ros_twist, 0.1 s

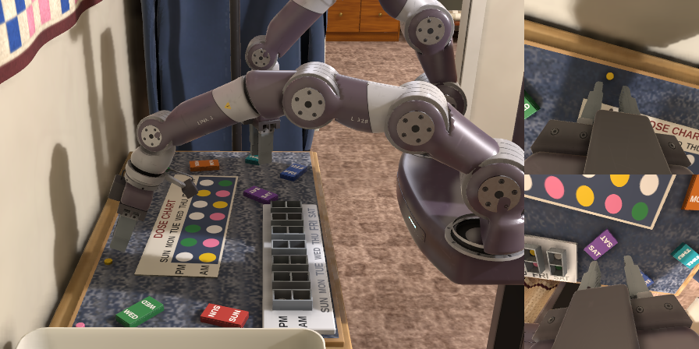R 426 -217 888, 1 0 -100, 35 -94 0, 41. L 683 68 843, 38 2 -92, 6 -100 0, 30. Base. Camera 430 1117 1466, 0 -90 -43, -100 0 0

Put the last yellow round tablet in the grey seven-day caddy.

right_twist: {linear: {x: 0.000, y: 0.000, z: 0.000}, angular: {x: 0.00, y: 0.00, z: 0.00}}
right_gripper: {position: 0.041}
left_twist: {linear: {x: 0.062, y: 0.020, z: -0.043}, angular: {x: 0.00, y: 0.00, z: 0.00}}
left_gripper: {position: 0.030}
cmd_vel: {linear: {x: 0.000, y: 0.000}, angular: {z: 0.00}}
